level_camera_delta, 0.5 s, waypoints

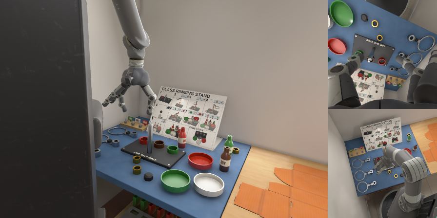R -109 253 831, 0 100 0, -97 0 24, 88, tips 0 -63 176, 30 125 156, 0 48 178, -30 125 156. Base. Camera 499, 1 29 96, 100 -5 0

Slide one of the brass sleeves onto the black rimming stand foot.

R512608479500500499468t500520500i500500500m500484500r500500500 B501500500
